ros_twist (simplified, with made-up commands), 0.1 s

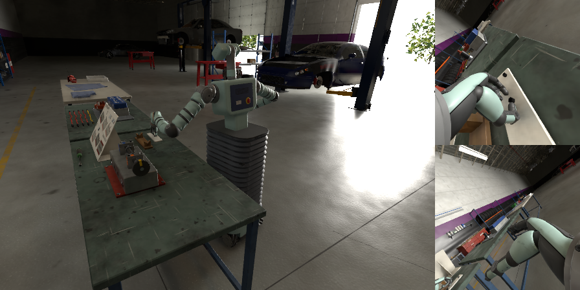R 402 -275 149, 21 98 -5, 98 -20 9, 81, tips 13 -10 103, 18 89 104, 3 90 105. L 478 382 12, 0 0 -100, -99 12 0, 11, tips 15 -22 91, 15 -56 92, 5 -36 62. Base. Camera -1099 1230 666, 66 -64 -38, -69 -72 2

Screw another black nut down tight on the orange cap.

right_twist: {linear: {x: 0.000, y: 0.000, z: 0.000}, angular: {x: 0.00, y: 0.00, z: 0.00}}
right_gripper: {position: 0.081}
right_thumb: {thumb_x: 0.000, thumb_y: 0.000, thumb_z: 0.000}
right_index: {index_x: 0.000, index_y: 0.000, index_z: 0.000}
right_middle: {middle_x: 0.000, middle_y: 0.000, middle_z: 0.000}
left_twist: {linear: {x: -0.009, y: -0.003, z: -0.008}, angular: {x: 0.00, y: 0.00, z: 0.00}}
left_gripper: {position: 0.011}
left_thumb: {thumb_x: 0.000, thumb_y: 0.000, thumb_z: 0.000}
left_index: {index_x: 0.000, index_y: 0.000, index_z: 0.000}
left_middle: {middle_x: 0.000, middle_y: 0.000, middle_z: 0.000}
cmd_vel: {linear: {x: 0.000, y: 0.000}, angular: {z: 0.00}}
